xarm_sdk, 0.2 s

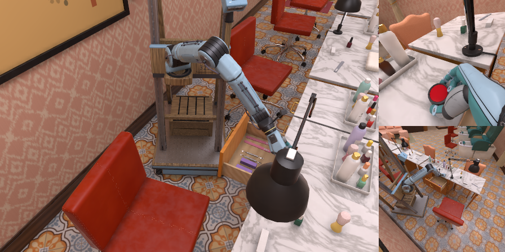R 749 502 233, 9 74 -67, 99 -11 0, 32, tips 15 11 125, 15 74 125, 6 44 74, -10 40 66, -21 39 59. Camera 1592 71 1201, -72 -4 -69, -4 100 -1
arm.set_servo_cartesian([749.5, 502.3, 232.6, 179.7, -48.1, 83.8])
arm.set_gripper_position(287)
arm.move_thumb(15.0, 11.4, 124.6)
arm.move_index(15.1, 73.9, 125.3)
arm.move_middle(6.1, 43.7, 74.0)
arm.move_ring(-9.6, 40.3, 65.9)
arm.move_little(-21.4, 39.0, 59.2)

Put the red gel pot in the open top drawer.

arm.set_servo_cartesian([749.5, 501.6, 233.8, 179.7, -48.1, 83.8])
arm.set_gripper_position(145)
arm.move_thumb(16.0, 32.9, 121.7)
arm.move_index(17.3, 54.6, 120.6)
arm.move_middle(6.1, 43.7, 71.5)
arm.move_ring(-9.6, 40.3, 63.4)
arm.move_little(-20.9, 39.0, 56.9)
